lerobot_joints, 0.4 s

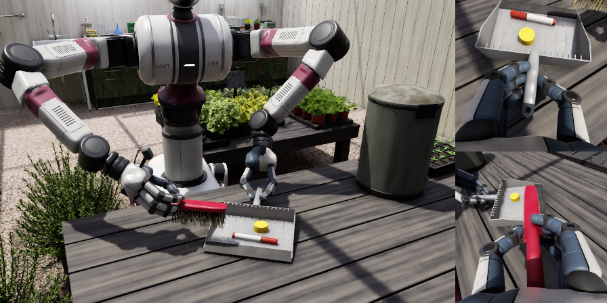R joints 112 47 51 95 17 -16 -26, 664 -130 108, 38 78 -49, 90 -44 -1, 26, tips 0 -20 144, 23 8 143, 0 24 147, -23 14 145. L joints 120 30 33 122 5 47 30, 588 121 44, 65 -29 -70, -41 -91 0, 13, tips 0 17 144, 23 -10 147, 0 -14 146, -23 -6 146. Torso joints 128. Camera 1524 -249 608, -88 26 -39, 28 96 0
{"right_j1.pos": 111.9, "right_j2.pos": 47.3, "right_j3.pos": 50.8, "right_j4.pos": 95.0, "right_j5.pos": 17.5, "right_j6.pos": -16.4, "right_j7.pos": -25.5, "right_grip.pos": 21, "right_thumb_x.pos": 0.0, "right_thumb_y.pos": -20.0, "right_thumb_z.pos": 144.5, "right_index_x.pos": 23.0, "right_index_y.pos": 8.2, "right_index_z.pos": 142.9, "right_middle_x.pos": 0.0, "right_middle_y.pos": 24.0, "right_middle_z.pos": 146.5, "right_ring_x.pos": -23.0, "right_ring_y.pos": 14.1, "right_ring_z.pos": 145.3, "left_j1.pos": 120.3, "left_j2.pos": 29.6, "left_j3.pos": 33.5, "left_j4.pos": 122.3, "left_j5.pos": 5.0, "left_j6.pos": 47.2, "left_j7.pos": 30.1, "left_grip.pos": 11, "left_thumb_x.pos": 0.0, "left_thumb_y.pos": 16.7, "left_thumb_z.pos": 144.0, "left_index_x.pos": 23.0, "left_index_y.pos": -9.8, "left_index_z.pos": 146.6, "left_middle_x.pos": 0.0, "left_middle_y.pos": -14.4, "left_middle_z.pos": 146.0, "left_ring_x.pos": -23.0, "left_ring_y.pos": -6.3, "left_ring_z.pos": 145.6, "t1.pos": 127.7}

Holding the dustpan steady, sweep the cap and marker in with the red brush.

{"right_j1.pos": 115.9, "right_j2.pos": 47.9, "right_j3.pos": 43.3, "right_j4.pos": 92.9, "right_j5.pos": 12.9, "right_j6.pos": -32.0, "right_j7.pos": -30.0, "right_grip.pos": 9, "right_thumb_x.pos": 0.0, "right_thumb_y.pos": -2.7, "right_thumb_z.pos": 137.6, "right_index_x.pos": 23.0, "right_index_y.pos": 8.1, "right_index_z.pos": 142.9, "right_middle_x.pos": 0.0, "right_middle_y.pos": 0.1, "right_middle_z.pos": 137.5, "right_ring_x.pos": -23.0, "right_ring_y.pos": 10.1, "right_ring_z.pos": 143.3, "left_j1.pos": 116.1, "left_j2.pos": 25.3, "left_j3.pos": 38.2, "left_j4.pos": 127.0, "left_j5.pos": 16.0, "left_j6.pos": 67.7, "left_j7.pos": 37.9, "left_grip.pos": 0, "left_thumb_x.pos": 0.0, "left_thumb_y.pos": -4.7, "left_thumb_z.pos": 133.4, "left_index_x.pos": 23.0, "left_index_y.pos": -4.1, "left_index_z.pos": 145.2, "left_middle_x.pos": 0.0, "left_middle_y.pos": 2.6, "left_middle_z.pos": 138.1, "left_ring_x.pos": -23.0, "left_ring_y.pos": 1.8, "left_ring_z.pos": 141.6, "t1.pos": 127.3}
